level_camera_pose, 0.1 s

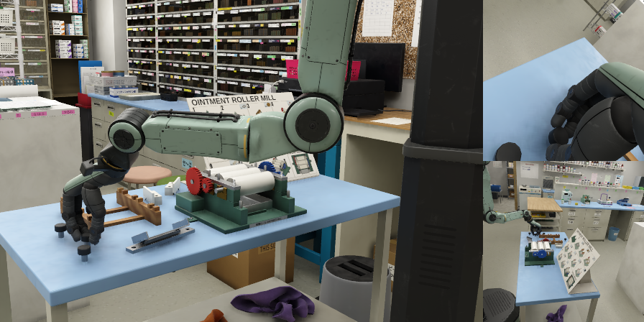R -317 389 1009, -1 100 0, -81 -1 58, 19, tips 20 33 148, 31 73 149, 8 70 150, -14 49 79. Base. Camera 420, 0 22 98, 100 -2 0
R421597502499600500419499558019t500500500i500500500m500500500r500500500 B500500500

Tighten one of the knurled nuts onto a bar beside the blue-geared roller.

R421597502500600500419499558001t502524493i498490497m499492495r500500496
